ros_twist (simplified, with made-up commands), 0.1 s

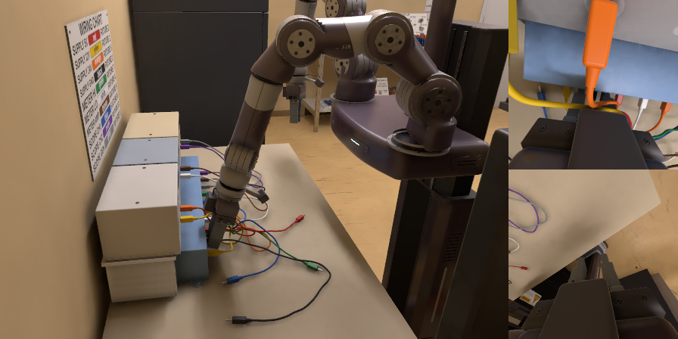R 170 -413 962, 2 17 -98, -48 -86 -16, 30. L 509 122 848, 31 0 -95, -1 -100 0, 30. Base. Camera 551 933 1415, -15 -89 -43, -99 16 1

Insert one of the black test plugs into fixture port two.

right_twist: {linear: {x: 0.000, y: 0.000, z: 0.000}, angular: {x: 0.00, y: 0.00, z: 0.00}}
right_gripper: {position: 0.030}
left_twist: {linear: {x: 0.000, y: 0.000, z: 0.000}, angular: {x: 0.00, y: 0.00, z: 0.00}}
left_gripper: {position: 0.030}
cmd_vel: {linear: {x: 0.000, y: 0.000}, angular: {z: 0.00}}
